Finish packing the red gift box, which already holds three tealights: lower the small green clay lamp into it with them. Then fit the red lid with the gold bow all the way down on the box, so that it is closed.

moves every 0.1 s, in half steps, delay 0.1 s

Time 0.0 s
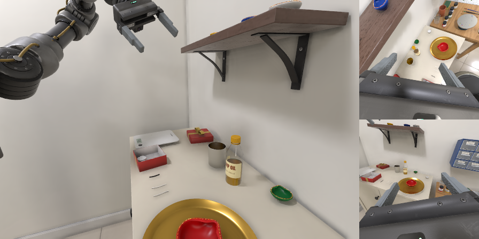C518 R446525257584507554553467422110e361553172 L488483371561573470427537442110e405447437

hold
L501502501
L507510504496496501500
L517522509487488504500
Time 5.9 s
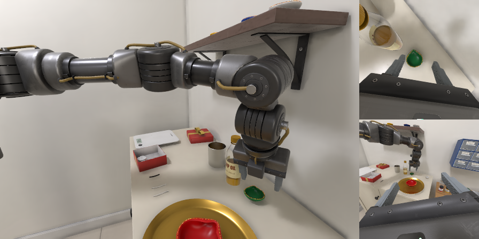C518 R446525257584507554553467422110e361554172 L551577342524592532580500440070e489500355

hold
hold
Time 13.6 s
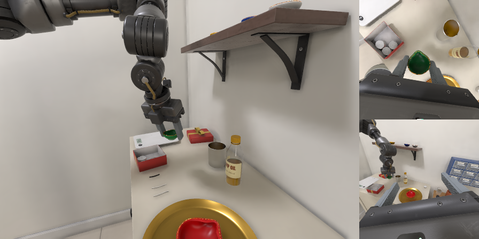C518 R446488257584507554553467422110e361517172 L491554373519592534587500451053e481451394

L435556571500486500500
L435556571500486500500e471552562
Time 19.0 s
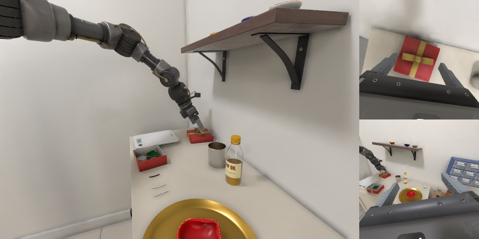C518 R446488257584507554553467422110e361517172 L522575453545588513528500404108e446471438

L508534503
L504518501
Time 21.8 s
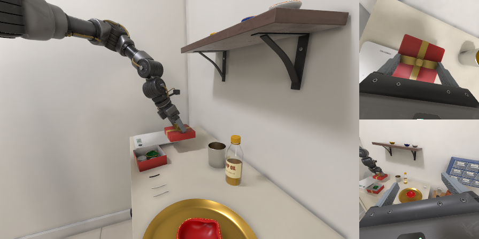C518 R446488257584507554553467422110e361517172 L495567428542588522546500411091e431464446

L439502440500486500500
L458502460500490500500
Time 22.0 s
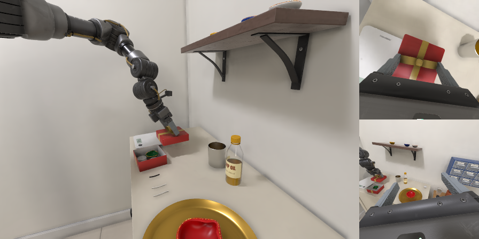C518 R446488257584507554553467422110e361517172 L487567420540588524551500414091e433465446

L479502478
hold
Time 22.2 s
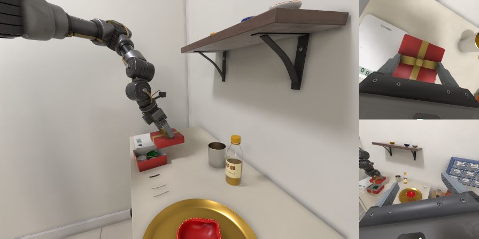C518 R446488257584507554553467422110e361517172 L484567416540588525554500416091e436466444

hold
hold
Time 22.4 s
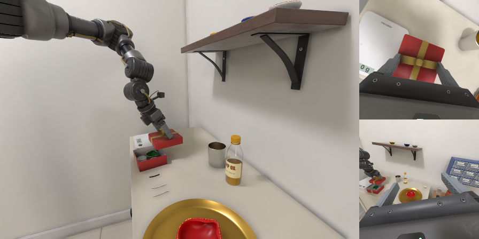C518 R446488257584507554553467422110e361517172 L482568415539588526555500416091e436466444

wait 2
L499500499
L499500499500498500500
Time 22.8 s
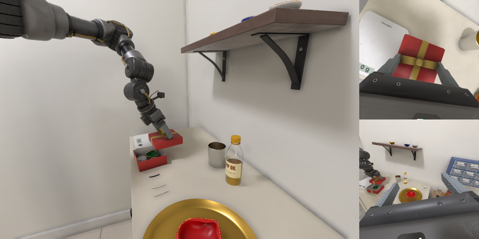C518 R446488257584507554553467422110e361517172 L482568415539588526555500416091e436466444

hold
hold
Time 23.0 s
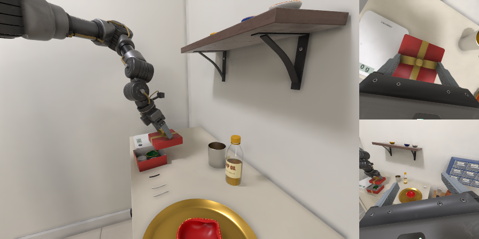C518 R446488257584507554553467422110e361517172 L482568414539588526555500416091e437466444

hold
L490500490503500500500
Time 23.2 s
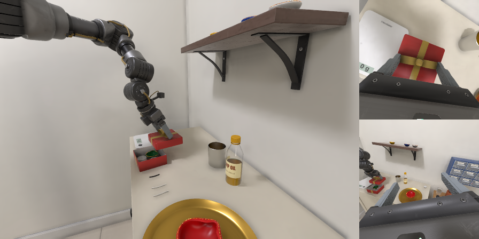C518 R446488257584507554553467422110e361517172 L482568414539588526555500417091e437466444

L478500477
L462502461507500499500
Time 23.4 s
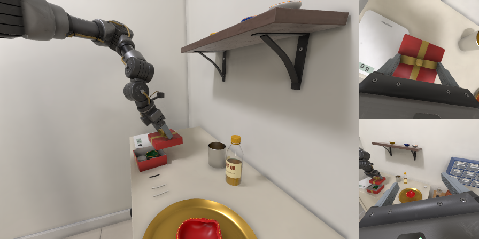C518 R446488257584507554553467422110e361517172 L481568414539588526555500417091e438466443

L451504453509500497500
L457504456509502497500
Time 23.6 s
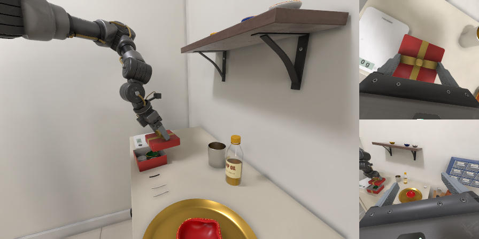C518 R446488257584507554553467422110e361517172 L478568410539588528555502417091e441468441

L469502468506500500500
L476502476506500500500e567528446
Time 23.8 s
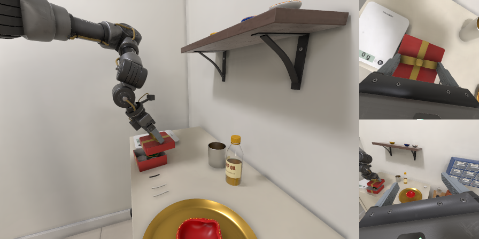C518 R446488257584507554553467422110e361517172 L473568405541586530555503416091e448471436

L474508473e583522425
Re501498499 L476506476504500499500e603506394
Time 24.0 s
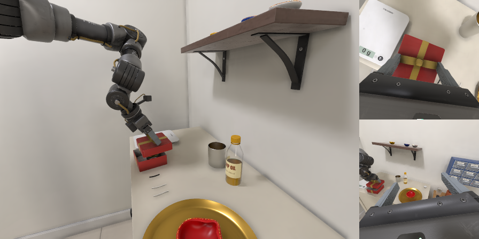C518 R446488257584507554553467422110e361517172 L470568403540586531555505417091e454474431

L483504483507500499500e611500373
L492506489e588502378
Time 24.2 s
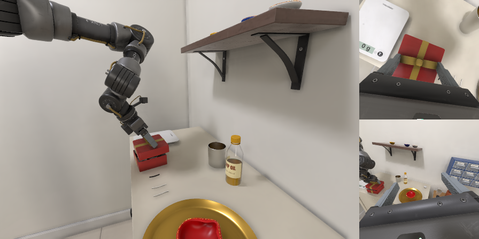C518 R446488258584507554553467422110e361517172 L467570400541586531555505416091e464475422

L493512493e552508413
L496514501e523512458
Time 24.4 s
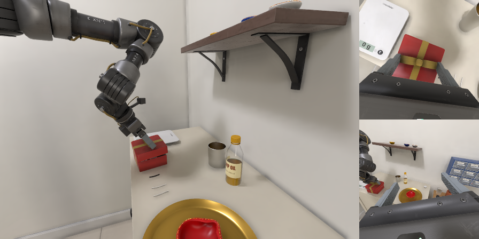C518 R447488257584507554553467422110e361517172 L466570398542585533554506416091e473475409

Re499498501 L498508507501500499500e499506501
L501506510500500500500
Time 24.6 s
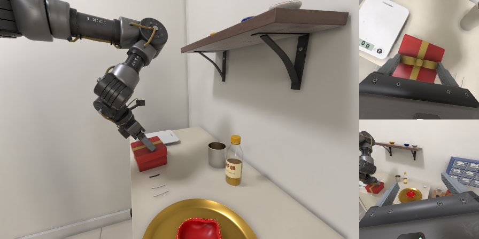C518 R447489257584507554553467422110e362517171 L466571398541584534555507417091e476476404

L498510507497500503500
L497514506493500504500
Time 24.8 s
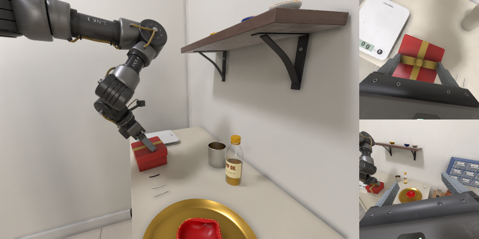C518 R446488257584507554553467422110e361517172 L466572399542584534555507417091e475476407

L494518503489500505500e414490612
L500518503486500503500e401488613
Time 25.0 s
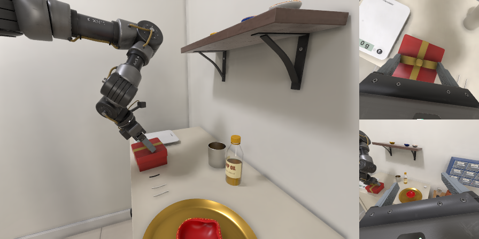C518 R446489257584507554553467422110e361517172 L466574400540585533555507417091e470475415

L503518503487500501500e418492579
L506516500e448498550
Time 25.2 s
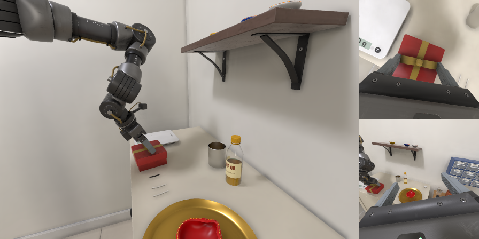C518 R446489257584507554553467422110e361517172 L466576400539587530555504417091e460475426

L503518497e476506524
L503514497e489506511
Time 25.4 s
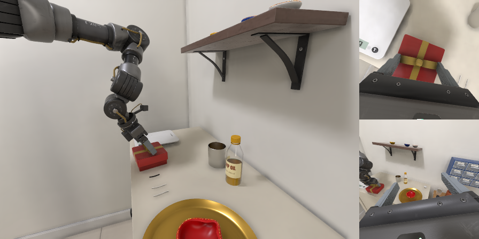C518 R446488258584507554553467422110e361517172 L466578401539588527555501417091e455474431

L500508497e497504506
L500506500499500501500
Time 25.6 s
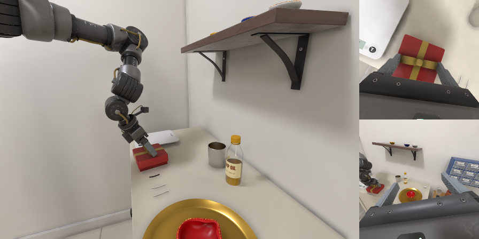C518 R446488257584507554553467422110e361517172 L467579400539588527555501416092e453475432

hold
hold
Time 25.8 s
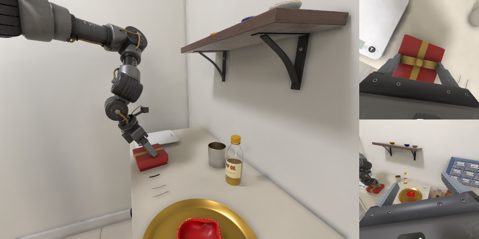C518 R446488257584507554553467422110e361517172 L467579400539588526555501416091e453475432

hold
L500502500
L500500500499500501517
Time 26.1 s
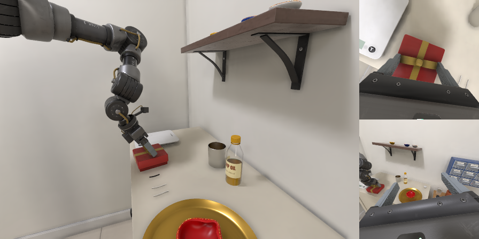C518 R446488257584507554553467422110e361517172 L467579400539588526555501416091e453475432

hold
L500500500
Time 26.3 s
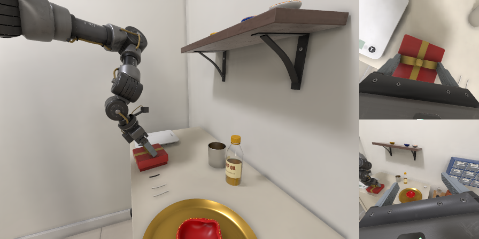C518 R446488257584507554553467422110e361517172 L467579400539588526555501416094e453475432

hold
L499494499
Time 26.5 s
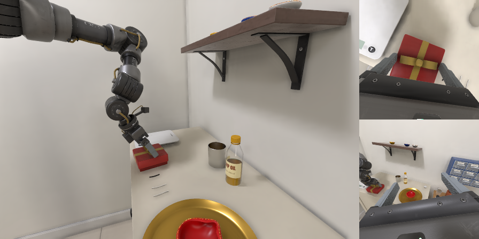C518 R446488257584507554553467422110e361517172 L467579400539589526555501416108e453475433

L499482499500500503500
L500464500497500506500
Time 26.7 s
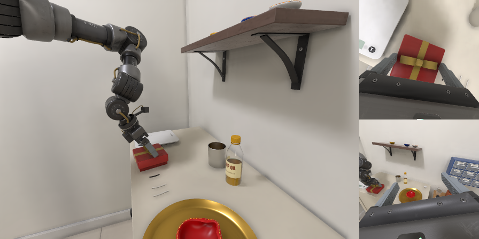C518 R446488257584507554553467422110e361517172 L467579400539589526555501416108e452475433

L507438504493500510500
L514418509488500514500
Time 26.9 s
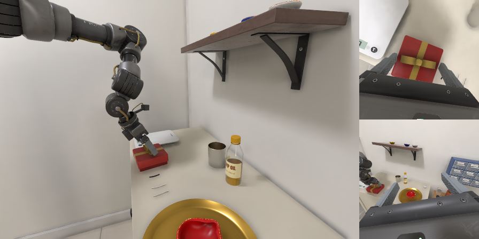C518 R446488257584507554553467422110e361517172 L467576400537589525555501416108e451473434

L525408514488500517500
L532414519488500517500e433478540
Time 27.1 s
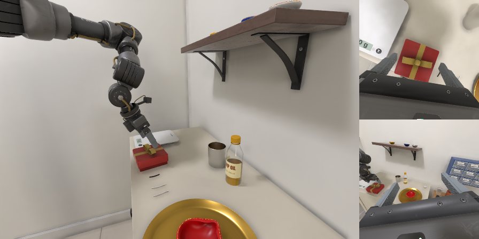C518 R447489257584507554553467422110e361517172 L468567401533592522555500416108e445468439

L531432517491500514500e450494526
L521454513494500511500
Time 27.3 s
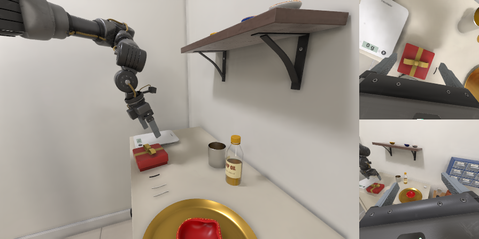C518 R446488257584507554553467422110e361517172 L471558403527595517554500416108e438466443

L511474506
hold
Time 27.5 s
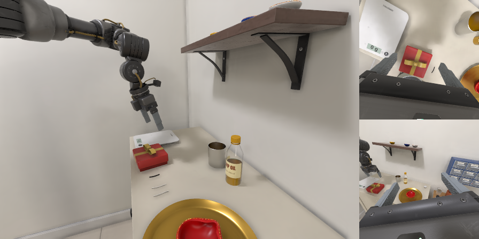C518 R446488257584507554553467422110e361517172 L473553404524596515554500416108e434466445

hold
hold
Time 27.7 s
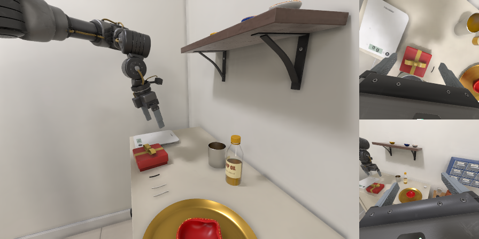C518 R446488257584507554553467422110e361517172 L474552404523596515554500416108e434466445

hold
hold
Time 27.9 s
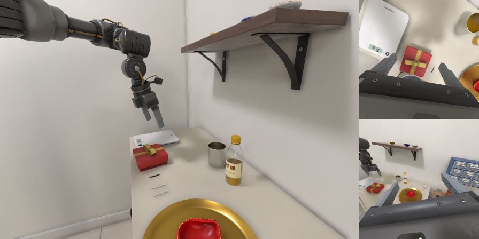C518 R446488257584507554553467422110e361517172 L474552404523596515555500416108e434466445

hold
hold
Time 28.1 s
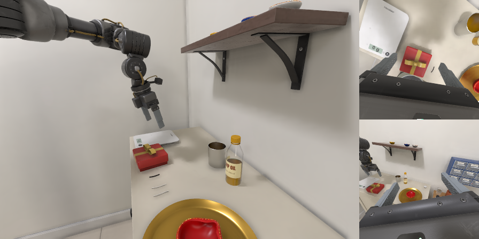C518 R446488257584507554553467422110e361517172 L474552404523596515555500416108e434466445

hold
hold
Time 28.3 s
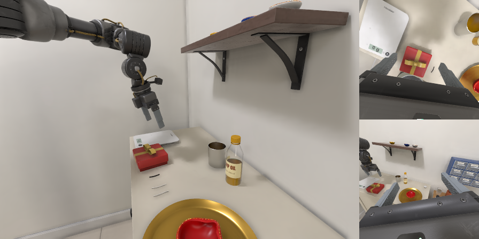C518 R446488257584507554553467422110e361517172 L474552404523596515555500416108e434466445

hold
hold
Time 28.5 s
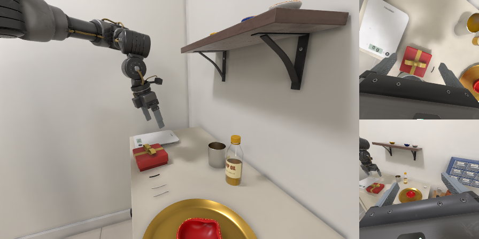C518 R446488257584507554553467422110e361517172 L474552404523596515555500416108e434466445

done
